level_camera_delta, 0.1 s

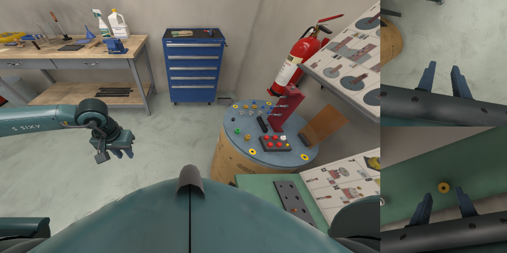R 772 529 7, 0 100 0, 9 0 100, 44. L -243 426 233, 0 100 0, -100 0 -1, 30. Base. Head 0 49. Camera 586, 0 75 66, 100 0 0

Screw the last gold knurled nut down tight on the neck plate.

R500505500500500500500 L500500500 B500500500 E500500
